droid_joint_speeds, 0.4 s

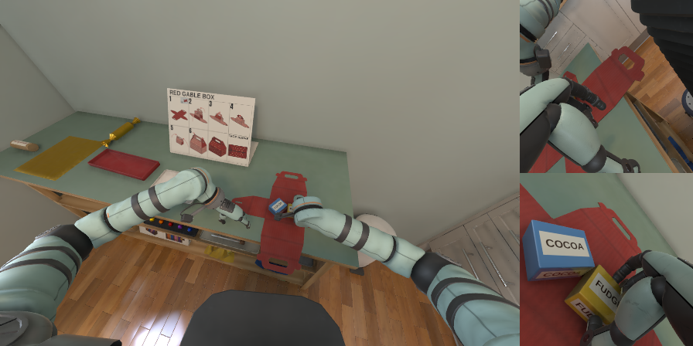R joints 38 32 -56 109 42 -104 107, 448 -98 12, 0 0 -100, 99 -11 0, 27, tips 14 13 91, 13 65 91, 5 39 53. L joints 36 48 -44 115 104 -82 -18, 358 107 67, 0 0 -100, 12 99 0, 48, tips 12 2 103, 12 -80 104, 5 -37 62. Torso joints 289. Base. Head 4 44. Camera 116 7 596, 66 6 -75, 8 -100 -1

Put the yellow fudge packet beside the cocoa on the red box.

[0.00, 0.00, 0.00, -0.01, -0.01, 0.02, -0.01, 0.85, 0.000, 0.000, 0.000, 0.000, 0.000, 0.000, 0.000, 0.000, 0.000, -0.02, 0.02, 0.01, 0.01, 0.01, 0.00, -0.04, 0.40, 0.000, 0.000, 0.000, 0.000, 0.000, 0.000, 0.000, 0.000, 0.000, 0.000, 0.000, 0.000, 0.000, 0.00, 0.00]
